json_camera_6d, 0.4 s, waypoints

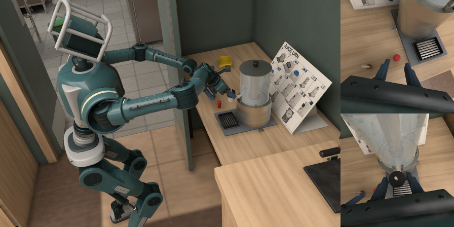R 292 -99 1494, 71 43 56, 26 58 -77, 51. L 232 -98 1671, 63 70 35, -30 63 -71, 40. Base. Camera 1080, -12 -77 -63
{"right": {"position": [0.292, -0.099, 1.494], "rotation": [0.654, -0.695, -0.300, 0.263, 0.580, -0.771], "gripper": 0.051}, "left": {"position": [0.232, -0.098, 1.671], "rotation": [0.718, -0.342, -0.606, -0.302, 0.631, -0.715], "gripper": 0.040}, "base": [0.000, 0.000, 0.000]}

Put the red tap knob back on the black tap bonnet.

{"right": {"position": [0.291, -0.100, 1.495], "rotation": [0.399, -0.917, 0.020, 0.773, 0.325, -0.545], "gripper": 0.051}, "left": {"position": [0.232, -0.099, 1.671], "rotation": [0.719, -0.342, -0.605, -0.301, 0.631, -0.715], "gripper": 0.040}, "base": [0.000, 0.000, 0.000]}
